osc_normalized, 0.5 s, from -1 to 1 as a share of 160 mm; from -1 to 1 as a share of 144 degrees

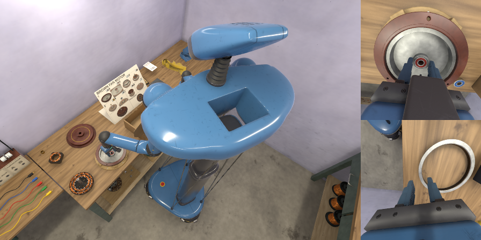R 566 -256 73, 0 0 -100, 73 68 0, 35. L 306 464 42, 0 0 -100, 39 -92 0, 42. Base. Camera -372 445 1380, 45 -35 -83, -47 -88 11

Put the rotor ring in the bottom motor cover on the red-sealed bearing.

[-0.023, 0.014, -0.297, 0.003, -0.001, 0.000, 0.26, 0.000, 0.000, 0.000, 0.000, 0.000, 0.000, 0.11, 0.000, 0.000, 0.000]
